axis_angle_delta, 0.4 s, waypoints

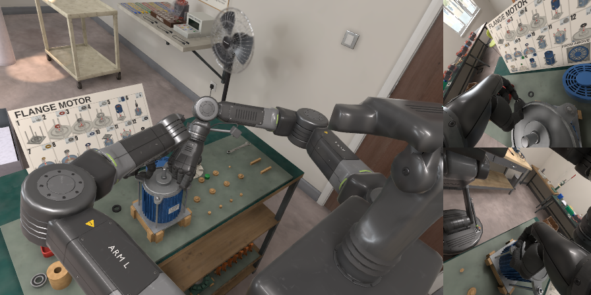R 433 -46 1044, 0 2 -100, -50 86 2, 1, tips 18 35 106, 19 56 108, 7 45 63, -10 43 56, -22 42 51. L 530 53 1043, -4 -3 -100, -82 -57 5, 0, tips 17 -36 106, 19 -57 108, 6 -45 63, -11 -43 57, -22 -42 51. Base. Camera -4 337 1664, 52 -59 -62, -64 -75 17

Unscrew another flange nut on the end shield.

right position: 0.1 -0.3 -0.1; rotation: 0.05 0.02 -1.00 45.0; gripper: 0.6; thumb: 0.0 -0.4 0.0; index: 0.0 0.5 0.0; middle: 0.0 0.0 0.0; ring: 0.0 0.0 0.0; little: 0.0 0.0 0.1
left position: 0.3 -0.1 -0.1; rotation: 0.00 -0.02 -1.00 45.1; gripper: 0.6; thumb: 0.0 0.5 0.0; index: -0.1 -0.5 0.0; middle: 0.0 0.0 0.1; ring: 0.0 0.0 0.0; little: 0.0 0.0 0.0
base: 0.0 0.0 0.0
